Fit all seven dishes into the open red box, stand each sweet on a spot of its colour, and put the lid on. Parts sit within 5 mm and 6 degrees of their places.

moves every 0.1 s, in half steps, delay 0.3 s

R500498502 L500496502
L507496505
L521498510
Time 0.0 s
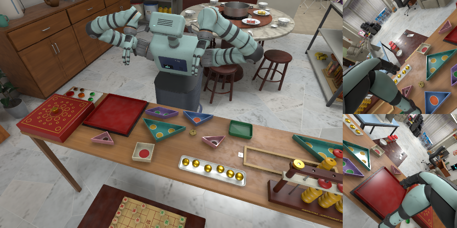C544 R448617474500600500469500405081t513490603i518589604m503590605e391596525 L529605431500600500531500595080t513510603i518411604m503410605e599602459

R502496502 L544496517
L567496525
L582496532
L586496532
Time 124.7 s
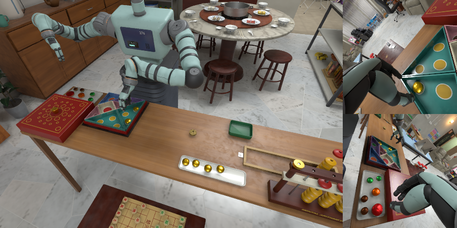C544 R345625493500600501554500416012t513527604i518552605m503552605e341621570 L446654418500600500537500593026t513487605i512434605m505463562e528612422

L581498400498472500500
L585498405498472500500
L590498408498470500500
L596498412498470500500
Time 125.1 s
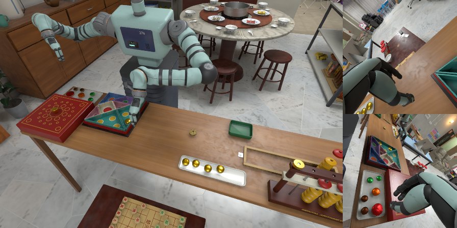C544 R345625493500600501554500416012t513527604i518552605m503552605e341621570 L462654395500600501517499599026t513487605i512434605m505463562e541608425

L601498419498468500500
L605498426500468500500
L609496431500468500500
L613498440498468500500
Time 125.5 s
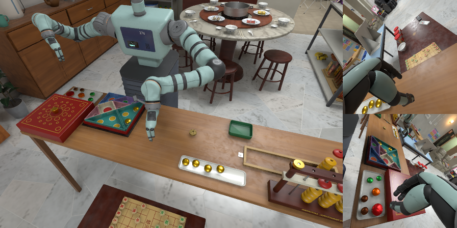C544 R345625493500600501554500416012t513527604i518552605m503552605e341621570 L482654374500600501495499600026t513487605i512434605m505463562e550605428

L618498449498466500500
L621498457498466498500e520486511
L623498466498468498500
L624500474500468500500
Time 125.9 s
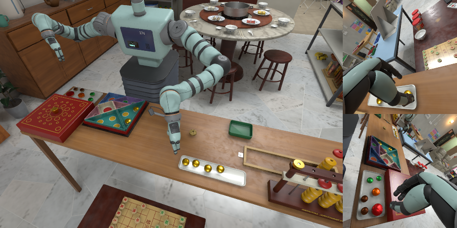C544 R345625493500600501554500416012t513527604i518552605m503552605e341621570 L506654358499600501471499596026t513487605i512434605m505463562e555603431

L620504483500468500500
L603514489498474500500
L580526493498480498500
L551538496498486498500
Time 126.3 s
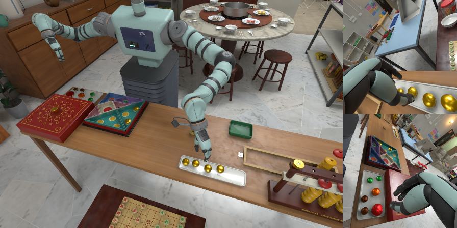C544 R345625493500600501554500416012t513527604i518552605m503552605e341621570 L533654350499600501448499585026t513487605i512434605m505463562e560600434

L527542498500492500500
L510532500
L502518502
L499508504
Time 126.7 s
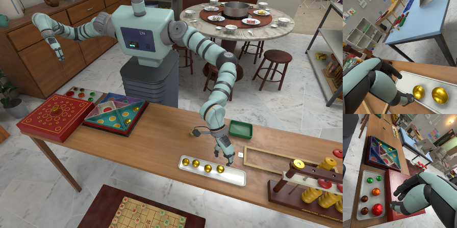C544 R345625493500600501554500416012t513527604i518552605m503552605e341621570 L551659348499600500435499576026t513487605i512434605m505463562e562602435

hold
hold
hold
hold
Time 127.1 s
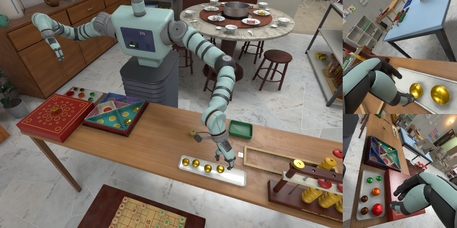C544 R345625493500600501554501416012t513527604i518552605m503552605e341621570 L553666348499600501433499575026t513487605i512434605m505463562e561605435

hold
L498496502
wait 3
L500506502
L499518504498500500500
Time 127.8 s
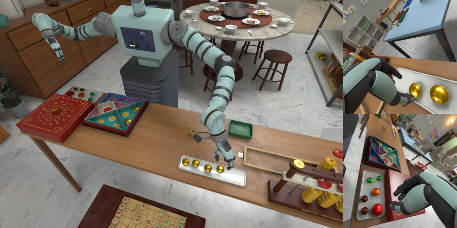C544 R345625493500600501554501416012t513527604i518552605m503552605e341621570 L552666348499600501434499575026t513487605i512434605m505463562e560605435

L499532504498500498500
L498540502t500496500i500503500
L498532502t500494500i500505500
L502518502i500506500
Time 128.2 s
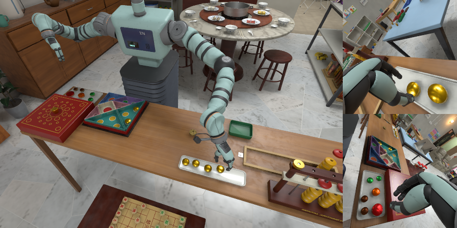C544 R345625493500600501554501416012t513527604i518552605m503552605e341621570 L552669348500600500434500575026t513487605i512434605m505463562e560606435

L501508504t500494500i500506500
Lt500495500i500506500
Lt500499500i500502500
Lt500496499i501505499
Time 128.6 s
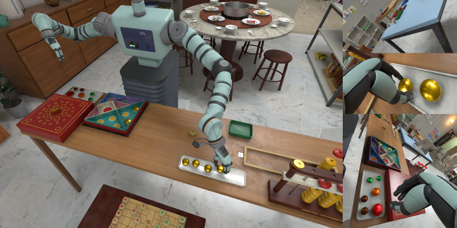C544 R345625493500600501554501416012t513527604i518552605m503552605e341621570 L552676348500600500434500575019t513482605i512439605m505463562e558610435

Lt500494498i501507498m500500497
Lt500492498i501508498
L500496500
L500488500m500500497
L500476502
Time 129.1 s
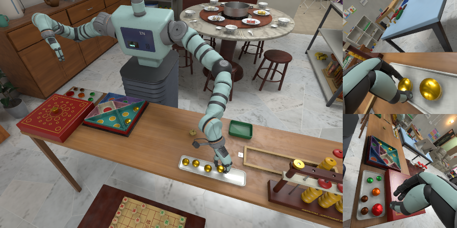C544 R345625493500600501554501416012t513527604i518552605m503552605e341621570 L552676348500600500434500575016t513481605i513441605m505463561e558610435

L499460504
L497446504500502500500t501493499m500500498e512468502
L492438509500510500500
L481440517500520500500
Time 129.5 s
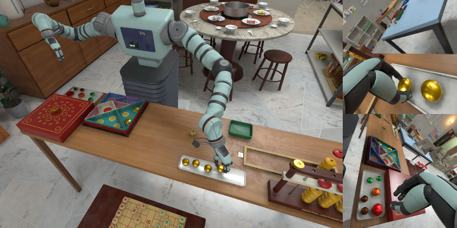C544 R345625493500600501554501416012t513527604i518552605m503552605e341621570 L552674348501600500434500575015t513480604i513441605m505463557e559609435

L467454527500534500500
L456472535500548500500
L446486542502558502500
L440494547502564502500
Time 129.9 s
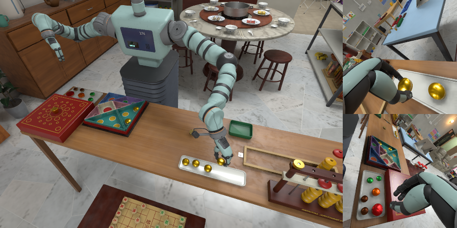C544 R345625493500600501554501416012t513527604i518552605m503552605e341621570 L550662350501600499440501580015t513481605i513441605m506463556e563602437

L437498548500568502500
L435498548500568500500
L435498548502568500500
L437498548502568502500
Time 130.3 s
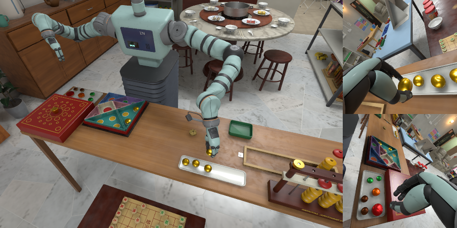C544 R345625493500600501554501416012t513527604i518552605m503552605e341621570 L538658358501600499477501597015t513481605i513441605m506463555e571597443

L437498548502568502500
L437498548500568502500
L435498548500568502500
L435498548502568500500
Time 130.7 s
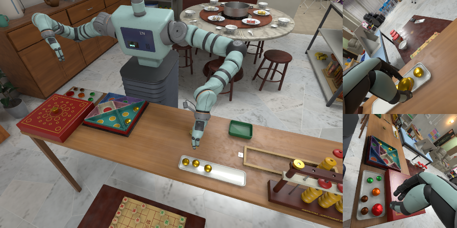C544 R345625493500600501554501416012t513527604i518552605m503552605e341621570 L524658368501600499528500596015t513481605i513441605m506463555e574594447

L435498548502568500500
L435498548502570502500
L435498548502570502500
L435498548500568502500
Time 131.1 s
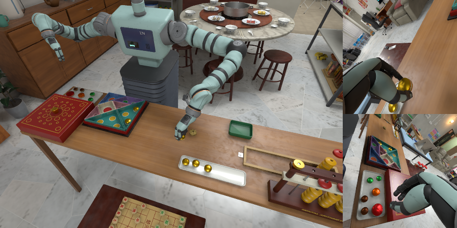C544 R345625493500600501554501416012t513527604i518552605m503552605e341621570 L512658377501600499567500574015t513481605i513441605m506463555e574594447

L435496548500568502500
L435496548502568500500
L437498548502566500500e452526462
L437498548500566500500e447522463
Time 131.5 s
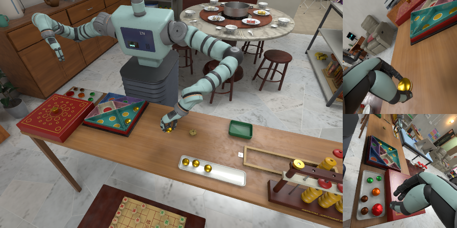C544 R345625493500600501554501416012t513527604i518552605m503552605e341621570 L498659388500600500595500531015t513481605i513441605m506463555e570601443

L437498548500566500500e439524462
L437498548500568500500
L437498548502568500500
L437496548502566500500
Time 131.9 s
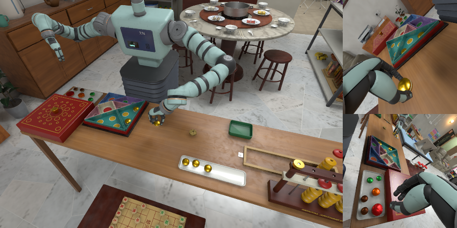C544 R345625493500600501554501416012t513527604i518552605m503552605e341621570 L483659398500600500598500481015t513481605i513441605m506463555e560606435

L437496548500566500500
L437496548500566500500
L439496549500566500500
L439496549500566500500
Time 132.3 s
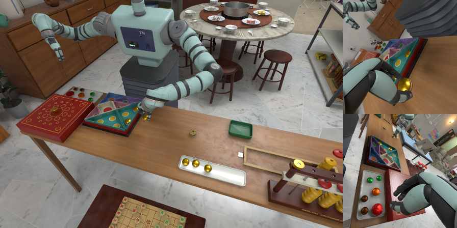C544 R345625493500600501554501416012t513527604i518552605m503552605e341621570 L467659410500600500571500430015t513481605i513441605m506463555e545611427

L438498546500564500500
L440498547500564500500
L444504543500560500500
L451510539500552502500
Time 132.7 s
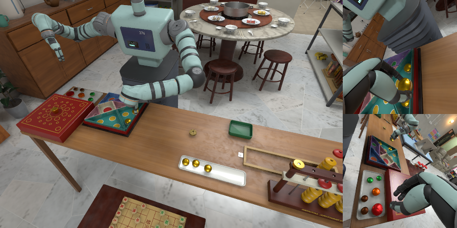C544 R345625493500600501554501416012t513527604i518552605m503552605e341621570 L453658420500600500527500404015t513481605i513441605m506463555e524612421

L465518531500540502500
L478522521498528502500
L490520511498514500500
L499516506500504500500
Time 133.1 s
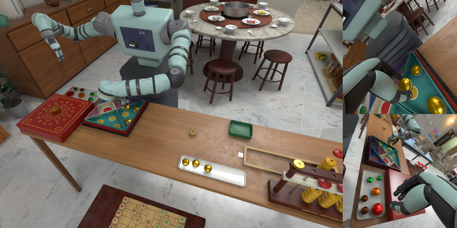C544 R345625493500600501554501416012t513527604i518552605m503552605e341621570 L440660429500600501482501402015t513481605i513441605m506463555e503611421

L502508502
hold
hold
hold
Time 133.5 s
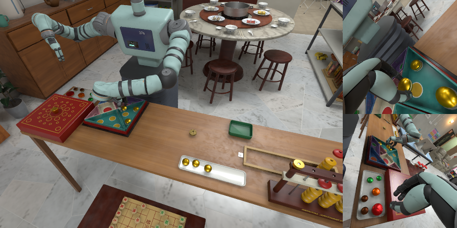C544 R345625493500600501554501416012t513527604i518552605m503552605e341621570 L437665432500600500468500405015t513481605i513441605m506463555e497614423

hold
hold
L504496501
hold
L504498501
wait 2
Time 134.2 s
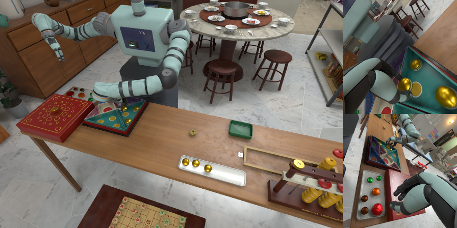C544 R345625493500600501554500416012t513527604i518552605m503552605e341621570 L437665432500600500469500405015t513481605i513441605m506463555e497614423

L502500502
L502504502
L504512503
L504520503
L502524502
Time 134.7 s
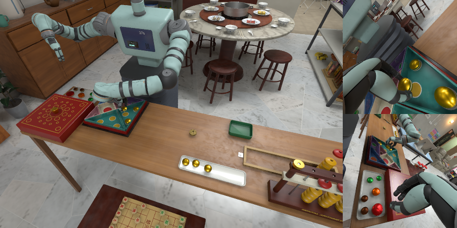C544 R345625493500600501554500416012t513527604i518552605m503552605e341621570 L437666432500600500469500405015t513481605i513441605m506463555e497614423

L502524502
L502518502
L502512502t501494499i501505499
Lt500498500i500502500
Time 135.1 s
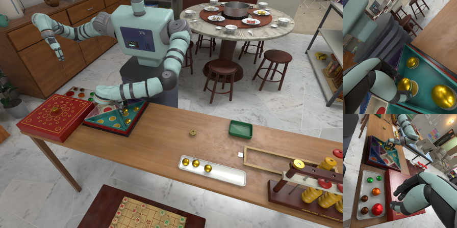C544 R345625493500600501554500416012t513527604i518552605m503552605e341621570 L437670432500600500469500405015t513481605i513441605m506463555e497617424

Lt500501500i500499500
Lt500501500i500499500
Lt500502500i500498500
Lt500502500i500498500
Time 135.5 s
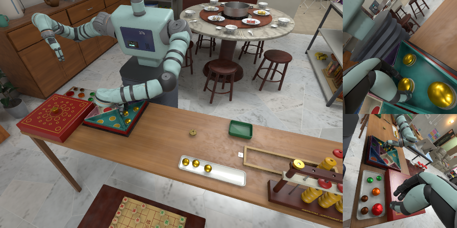C544 R345625493500600501554500416012t513527604i518552605m503552605e341621570 L437674432500600500469500405016t513481605i513441605m506463555e496620425

Lt500503500i500497500
Lt500503500m500500502
Lm500500504
L504494501m500500505
L504488501m500500504
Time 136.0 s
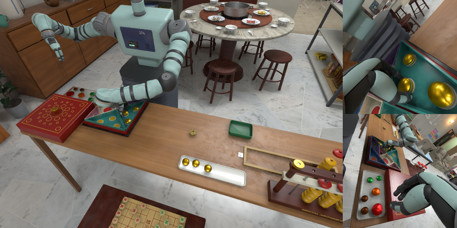C544 R345625493500600501554500416012t513527604i518552605m503552605e341621570 L437674432500600500469500405021t513484605i513437605m506463555e496619425

L502480500t500502500i500498500m500500503
L502464500i500497500
L506448499500496500500t500502500
L515444492500486500500
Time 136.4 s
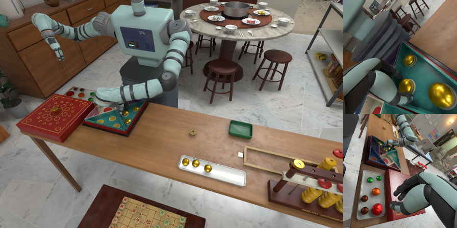C544 R345625493500600501554500416012t513527604i518552605m503552605e341621570 L437672432500600500469500405023t513486605i513436605m506463561e497619425

L525450482500474500500
L537464472500460500500
L549480463502450500500
L558490455502442500500
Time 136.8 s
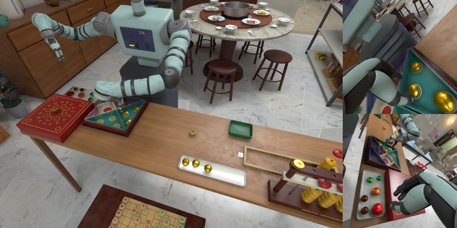C544 R345625493500600501554500416012t513527604i518552605m503552605e341621570 L439662430500600500476500403026t513488605i513434605m506463562e500613422

L560496453500436500500
L560498453500434500500
L561498451500434500500
L561498451500434500500
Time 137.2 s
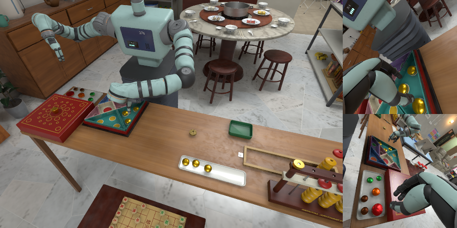C544 R345625493500600501554500416012t513527604i518552605m503552605e341621570 L449658422500600500516500401026t513488605i513434605m506463562e516611420

L560498453500434500500
L562498454500436500500
L562498454500436500500
L560498453500434500500
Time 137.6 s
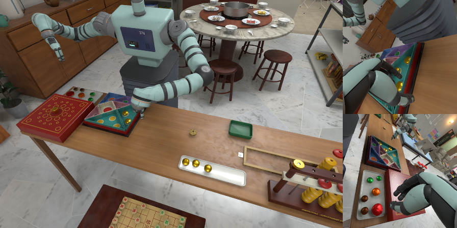C544 R345625493500600501554500416012t513527604i518552605m503552605e341621570 L463658411500600500562500422026t513488605i513434605m506463562e537611424

L561498451500434500500
L561496451498436502500
L558498453498436500500
L558498453500434500500
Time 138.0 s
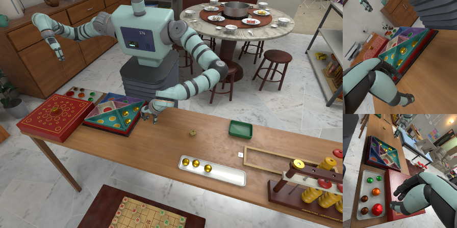C544 R345625493500600501554500416012t513527604i518552605m503552605e341621570 L476658400500600500592500462026t513488605i513434605m506463562e553609431

L560498453500434500500
L560496453498436500500
L560496453498436500500
L558498453500434500500
